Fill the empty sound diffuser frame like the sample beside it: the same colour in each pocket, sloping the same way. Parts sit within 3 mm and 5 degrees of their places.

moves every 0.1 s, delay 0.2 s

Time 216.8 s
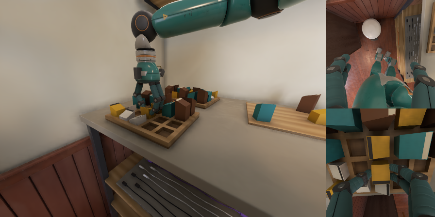C520 R485531338500600500582500443033t500475645i512525646m488525646e558459328 L439477254500600500571500570126t500575645i512426647m488426647e376432216 E474520

Rt500498500i500502500m500502500
Rt500497500i500504500m500504500
Rt500496500i500505500m500505500
Rm500504500
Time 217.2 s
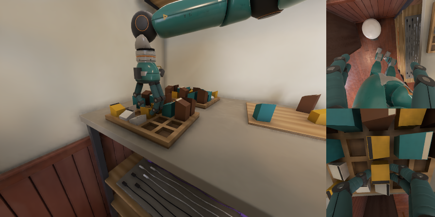C520 R485531338500600500582500443037t500472646i512526647m488526647e558459328 L439477254500600500571500570126t500575645i512426647m488426647e376432216 E474520

hold
R500498500
R500490500t500499500
R500478500
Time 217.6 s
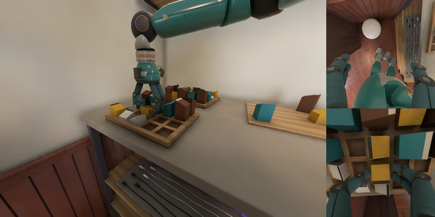C520 R485531338500600500582500443045t500469646i512531647m488531647e558459328 L439477254500600500571500570126t500575645i512426647m488426647e376432216 E474520

R502466500
R507459500500501500500
R526464500
R547474500
